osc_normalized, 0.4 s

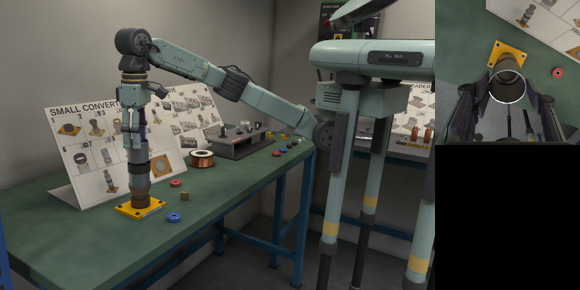R 458 580 201, 0 0 -100, 57 -82 0, 55. Base. Camera -323 1043 449, 69 -67 -28, -69 -72 3

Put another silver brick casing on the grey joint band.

[-0.007, 0.001, -0.078, 0.000, 0.000, 0.000, 0.25, 0.000, 0.000, 0.000]
